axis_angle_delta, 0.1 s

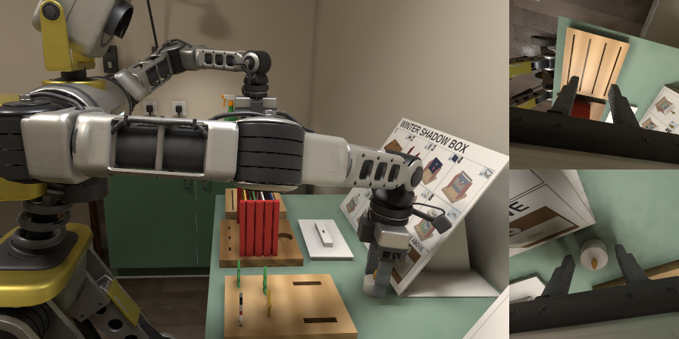R 572 -165 27, -7 2 -100, -24 -97 0, 60. L 410 284 190, 0 1 -100, 100 -6 0, 45. Base. Camera 260 -723 409, 14 95 -29, 99 -14 2

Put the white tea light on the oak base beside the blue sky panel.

right position: 0.0 0.0 0.0; gripper: 2.5
left position: 0.0 0.0 0.0
